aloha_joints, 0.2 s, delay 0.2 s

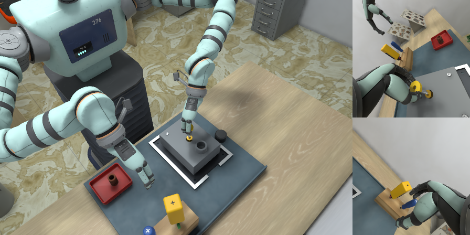R joints 72 52 -45 104 86 -107 92, 568 -160 289, 1 2 -100, 100 0 1, 62, tips 12 2 105, 18 77 106, 3 77 105. L joints 83 59 -84 109 87 -45 28, 486 79 169, 0 0 -100, -54 84 0, 25, tips 13 -21 104, 18 -58 105, 3 -58 104. Torso joints 253. Base. Camera 864 -262 877, -49 37 -79, 66 75 -5
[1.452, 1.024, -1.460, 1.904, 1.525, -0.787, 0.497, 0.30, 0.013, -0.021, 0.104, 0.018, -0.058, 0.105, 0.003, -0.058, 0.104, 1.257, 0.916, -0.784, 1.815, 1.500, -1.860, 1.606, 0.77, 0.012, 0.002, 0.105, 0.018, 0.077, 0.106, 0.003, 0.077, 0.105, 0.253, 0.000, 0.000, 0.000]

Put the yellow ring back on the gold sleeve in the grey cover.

[1.401, 0.995, -1.471, 1.861, 1.497, -0.754, 0.464, 0.12, 0.015, -0.031, 0.102, 0.017, -0.051, 0.103, 0.003, -0.055, 0.104, 1.256, 0.916, -0.784, 1.816, 1.500, -1.860, 1.606, 0.77, 0.013, 0.002, 0.104, 0.018, 0.077, 0.105, 0.003, 0.077, 0.105, 0.253, 0.000, 0.000, 0.000]
